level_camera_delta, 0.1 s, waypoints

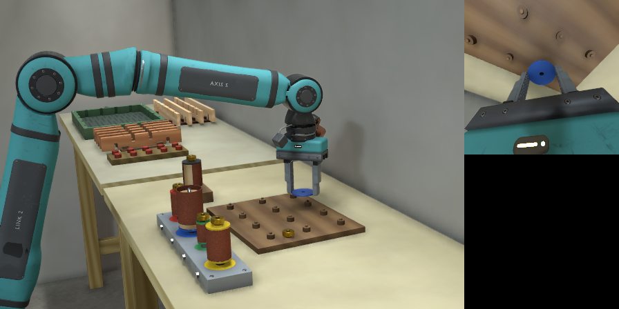R 142 459 1499, 0 100 0, -89 0 45, 53. Camera 517, -1 24 97, 100 5 0

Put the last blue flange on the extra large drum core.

R434455455500480500490
